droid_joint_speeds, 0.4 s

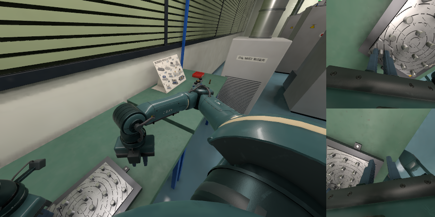R joints 75 41 -77 135 -96 100 129, 302 -121 111, 1 0 -100, -60 -80 0, 28. L joints 106 42 -121 121 -90 67 25, 372 164 56, -1 0 -100, -76 -65 1, 13. Torso joints 402. Base. Camera 96 -56 495, 62 -52 -59, -64 -77 0

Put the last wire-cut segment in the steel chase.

[0.00, 0.00, 0.00, 0.00, 0.00, 0.00, 0.00, 0.74, -0.05, -0.02, -0.02, -0.02, -0.06, -0.03, 0.03, 1.00, 0.000, 0.000, 0.000, 0.000]
